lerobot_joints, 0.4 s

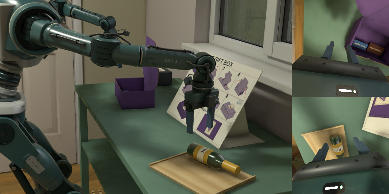R joints 78 60 -83 49 87 -84 -121, 502 -571 105, -1 -1 -100, 95 32 -1, 80. L joints 98 57 -107 110 78 -70 55, 481 259 139, 25 0 -97, -1 -100 0, 40. Torso joints 368. Base. Camera -113 -1711 581, 34 90 -28, 94 -35 2
{"right_j1.pos": 77.8, "right_j2.pos": 60.4, "right_j3.pos": -83.3, "right_j4.pos": 48.8, "right_j5.pos": 87.5, "right_j6.pos": -83.6, "right_j7.pos": -120.7, "right_grip.pos": 73, "left_j1.pos": 97.7, "left_j2.pos": 57.0, "left_j3.pos": -107.4, "left_j4.pos": 109.9, "left_j5.pos": 78.2, "left_j6.pos": -70.0, "left_j7.pos": 55.0, "left_grip.pos": 36, "t1.pos": 368.3, "forward.pos": 0.0, "left.pos": 0.0, "turn_left.pos": 0.0}

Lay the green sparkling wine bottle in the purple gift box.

{"right_j1.pos": 77.8, "right_j2.pos": 60.4, "right_j3.pos": -83.3, "right_j4.pos": 49.0, "right_j5.pos": 87.4, "right_j6.pos": -83.6, "right_j7.pos": -120.5, "right_grip.pos": 73, "left_j1.pos": 97.6, "left_j2.pos": 57.1, "left_j3.pos": -107.4, "left_j4.pos": 109.9, "left_j5.pos": 78.2, "left_j6.pos": -69.9, "left_j7.pos": 55.0, "left_grip.pos": 36, "t1.pos": 368.3, "forward.pos": 2.7, "left.pos": -55.2, "turn_left.pos": -0.3}
